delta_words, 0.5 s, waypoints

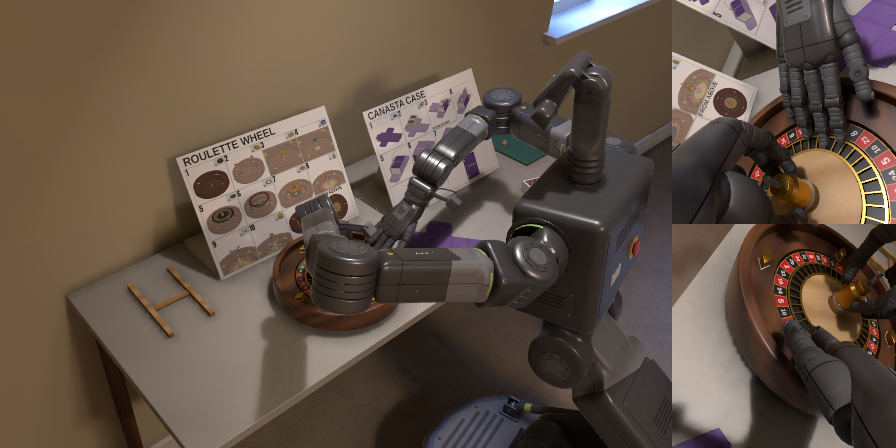R 170 1005 1219, 14 99 9, -85 17 -50, 29, tips 55 104 74, 27 143 97, 4 152 104, -18 144 97, -40 123 85. L 14 961 1140, 0 100 0, -29 0 -96, 31, tips 15 -24 124, 24 -69 125, 6 -69 125, -10 -40 66, -22 -39 59. Base. Camera 1824, 0 60 80, 100 -1 0

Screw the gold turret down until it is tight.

R right 1 down 1 tipaway 0 open 1t500500500i500500500m500502495r500501500l500500500 L left 1 away 1 cw 3 close 10t500495500i500502500m500508500l500500500 B500500500
